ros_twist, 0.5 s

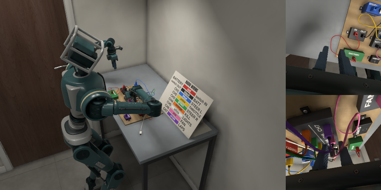R 366 108 69, -1 68 -73, -100 0 2, 25. L 358 389 203, 8 0 -100, 0 -100 0, 25. Base. Camera -169 -1259 1109, 35 74 -57, 90 -43 -1

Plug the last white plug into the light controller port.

right_twist: {linear: {x: -0.018, y: -0.158, z: 0.183}, angular: {x: -0.78, y: 0.24, z: -0.19}}
right_gripper: {position: 0.025}
left_twist: {linear: {x: 0.000, y: 0.000, z: 0.000}, angular: {x: 0.00, y: 0.00, z: 0.00}}
left_gripper: {position: 0.025}
cmd_vel: {linear: {x: 0.000, y: 0.000}, angular: {z: 0.000}}
